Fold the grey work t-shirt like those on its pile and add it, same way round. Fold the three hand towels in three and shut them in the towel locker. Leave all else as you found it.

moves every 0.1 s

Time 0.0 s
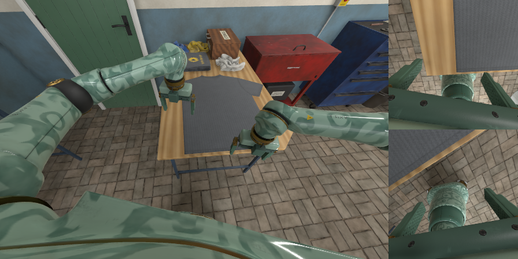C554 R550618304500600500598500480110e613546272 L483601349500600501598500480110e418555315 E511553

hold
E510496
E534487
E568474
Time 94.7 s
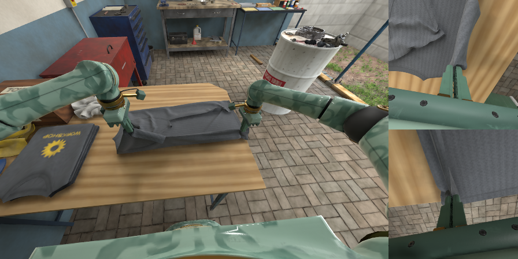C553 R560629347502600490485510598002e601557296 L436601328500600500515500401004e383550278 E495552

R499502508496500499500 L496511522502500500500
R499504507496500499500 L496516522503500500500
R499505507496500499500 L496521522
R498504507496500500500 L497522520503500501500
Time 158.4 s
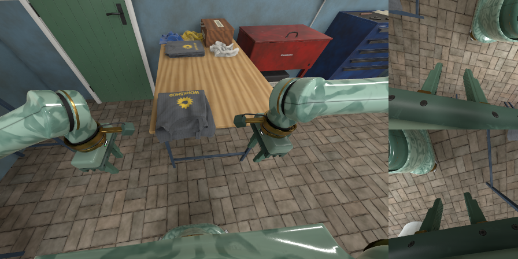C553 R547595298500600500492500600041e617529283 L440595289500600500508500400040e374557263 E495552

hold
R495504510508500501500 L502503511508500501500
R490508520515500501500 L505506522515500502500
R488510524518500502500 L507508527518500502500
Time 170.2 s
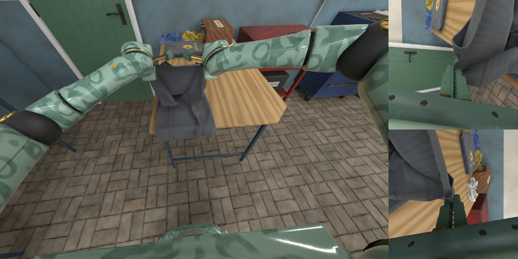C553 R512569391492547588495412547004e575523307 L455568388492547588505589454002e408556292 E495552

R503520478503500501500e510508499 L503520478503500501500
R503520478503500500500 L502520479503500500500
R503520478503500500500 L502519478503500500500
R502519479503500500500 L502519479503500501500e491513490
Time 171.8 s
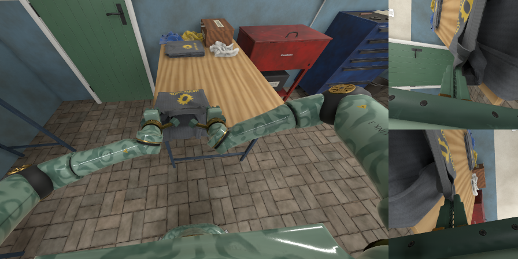C553 R515603356491529595498404529004e583550305 L459602353491530595503596471002e398583271 E495552

R502519480504500500500 L502519481504500501500e499510489
R502519481504500500500 L502518481503500501500
R502519481503500500500e497520495 L502518481503500500500
R503519481503500501500e497519494 L502519481504500500500
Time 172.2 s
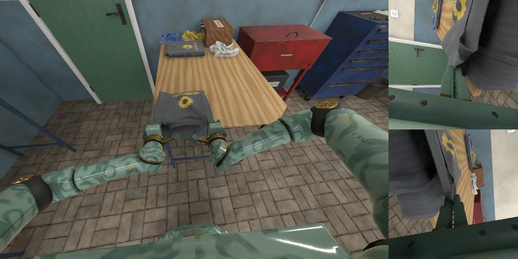C553 R516611347491525596498403524004e583560303 L460610345491525597502597475002e397587266 E495552

R502518481504500501500e497521493 L501519482504499501500
R502518482504500500500 L501517483503500501500
R501511489 L501510489502500500500
hold
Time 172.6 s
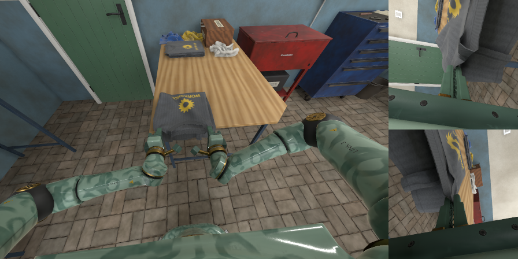C553 R516617342490520597498402520004e582568300 L460616340491521597502598479002e398591261 E495552

hold
hold
hold
hold
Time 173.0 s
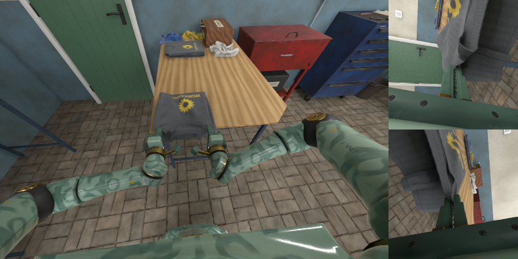C553 R516617342490521597498402521004e582568300 L460616340491521597502598479002e398591261 E495552

hold
hold
hold
hold
hold
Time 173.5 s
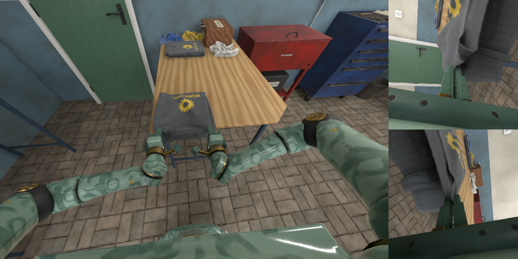C553 R516617342490521597498402521004e582568300 L460616340491521597502598479002e398591261 E495552

R500498500500500500511 L500498500500500500513
R500496500500500500526 L500497501500500500528
R500496500 L500497500
R500497499501500500507 L500497499501500500506
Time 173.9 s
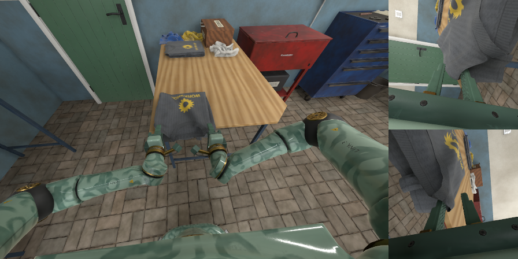C553 R516616342490521597498402521037e582567300 L460615340491521597502598479037e398591262 E495552

R501498495502500500500 L501498495502500500500
R501498489504500501506 L501499489504500501507
R502499482504501501500 L502499482505500501500
R503499477505501501507 L502499478505500500507
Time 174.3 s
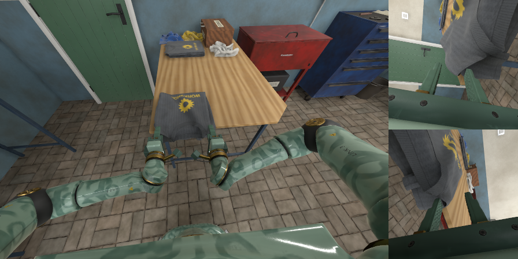C553 R517616336491516598499401516050e583571298 L461614334491515598502599485051e398593259 E495552

R503500477505500500500e502515491 L502500477505500501500
R502500481506500500517e500513493 L502501480505500501516
R501502486508500501500 L502503484507500501500
R500505491510500501516 L501506488510500501517e504505495
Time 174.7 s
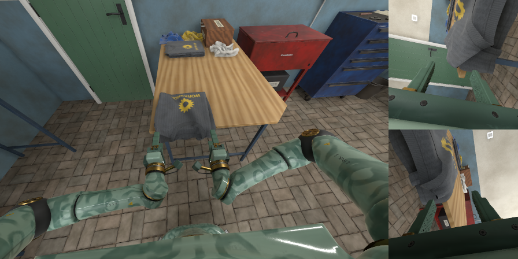C553 R517616329490506599499400506081e583577294 L461616327491506599500600494080e397596254 E495552

R500509494511500501500 L501509490511500501500
R499513495511501501517 L500512491511500501517
R499516495511501501500 L500514493511500501500
R499516497510500501503 L500514496511500501503
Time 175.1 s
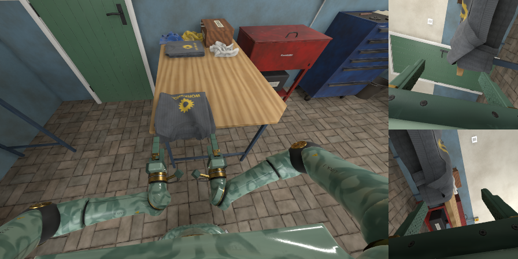C553 R517622327491489599501401489103e579586290 L461621324491490599499599510103e401599252 E495552

R500517500508500501500 L500516498509500501500
R499518502506500501504 L501517500506500501503
R499520505505500501500 L500518503505500501500
R498522509505500500503e483510495 L499519506505500501504
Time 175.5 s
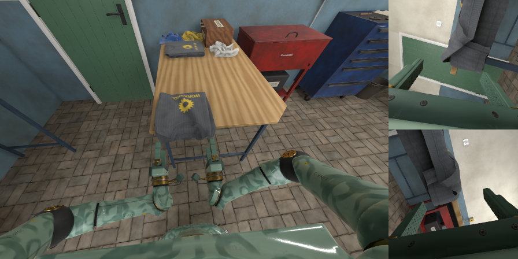C553 R517630328491479597502402479110e574592285 L461629324491479597498598521110e406603250 E495552

R498523512505500500500e480510495 L499520509505500500500
R499522513504500500500e480510493 L498520509504500500500
R500514508502500500500 L499512506503500500500
hold
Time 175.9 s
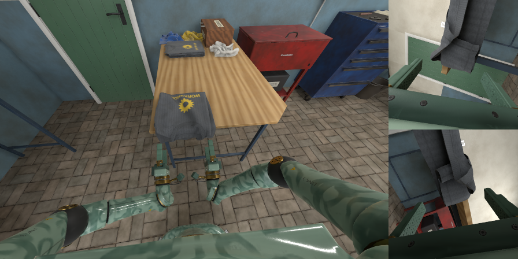C553 R516638332491473596502404474110e567596283 L461635328491473596498596527110e413605251 E495552

hold
hold
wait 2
R499500500
hold
